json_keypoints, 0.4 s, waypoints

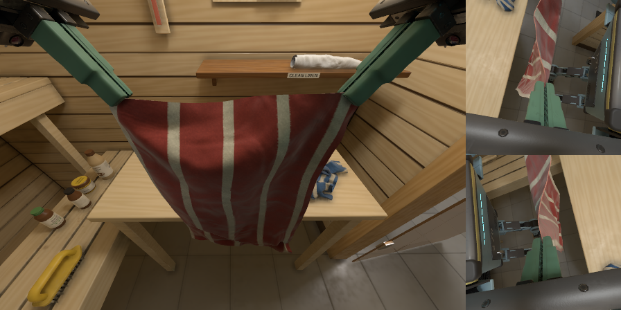R 388 -135 1203, -16 55 -82, 98 1 -18, 2. L 388 130 1202, -15 -55 -82, -98 -1 18, 2. Base. Head 0 42. Camera 215 0 1264, 74 0 -67, 0 -100 0
{"right": {"points": [407.2, -201.6, 1300.9, 377.7, -135.4, 1204.6, 399.0, -135.3, 1200.6]}, "left": {"points": [406.6, 195.6, 1300.5, 377.8, 129.5, 1204.0, 399.2, 129.6, 1200.0]}, "base": [0.0, 0.0, 0.000], "head": [-0.002, 0.732]}

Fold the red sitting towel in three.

{"right": {"points": [412.2, -199.8, 1240.4, 379.1, -133.7, 1145.3, 398.9, -133.6, 1140.7]}, "left": {"points": [411.4, 198.0, 1239.7, 379.0, 131.3, 1144.8, 398.4, 131.4, 1140.2]}, "base": [-0.1, 0.0, 0.000], "head": [-0.004, 0.732]}
